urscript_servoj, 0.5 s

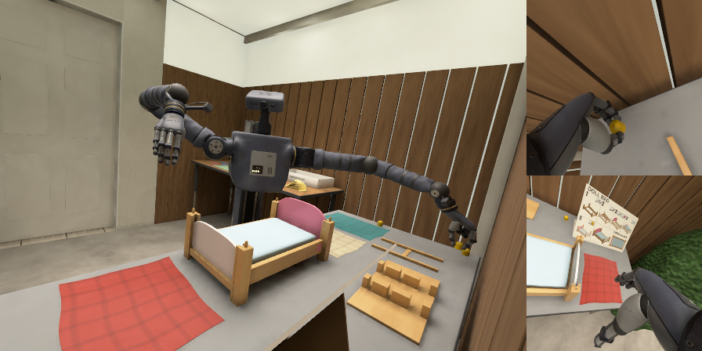R joints 11 120 6 120 105 -57 34, 443 -360 293, 0 0 -100, 100 0 0, 96, tips 15 -12 123, 21 106 124, 4 106 125, -13 107 122, -28 104 102. L joints 98 76 -113 55 83 -46 30, 527 738 68, 0 0 -100, -72 -69 0, 15, tips 16 -32 124, 24 -63 125, 4 -61 125, -10 -41 57, -22 -41 52. Torso joints 591. Base. Camera 1195 -282 390, -95 26 -16, 24 96 13
servoj([0.1879, 2.1026, 0.1022, 2.0947, 1.8269, -1.0006, 0.6015]) # right
rq_move(0) # right
set_thumb([0.015, -0.012, 0.123]) # right
set_index([0.021, 0.106, 0.124]) # right
set_middle([0.004, 0.106, 0.125]) # right
set_ring([-0.013, 0.107, 0.122]) # right
set_little([-0.028, 0.104, 0.102]) # right
servoj([1.7169, 1.3270, -1.9676, 0.9556, 1.4402, -0.7983, 0.5203]) # left
rq_move(215) # left
set_thumb([0.016, -0.032, 0.124]) # left
set_index([0.024, -0.063, 0.125]) # left
set_middle([0.004, -0.061, 0.125]) # left
set_ring([-0.010, -0.041, 0.057]) # left
set_little([-0.022, -0.041, 0.052]) # left
set_torso([0.591])
set_base([0.000, 0.000, 0.0000])

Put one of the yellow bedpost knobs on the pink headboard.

servoj([1.8557, 1.4424, -1.8599, 1.3271, 1.3095, -0.9954, 0.5174]) # left
rq_move(255) # left
set_thumb([0.019, -0.071, 0.104]) # left
set_index([0.021, -0.042, 0.116]) # left
set_middle([0.005, -0.040, 0.114]) # left
set_ring([-0.011, -0.043, 0.056]) # left
set_little([-0.021, -0.041, 0.052]) # left
set_base([0.000, 0.000, 0.0001])
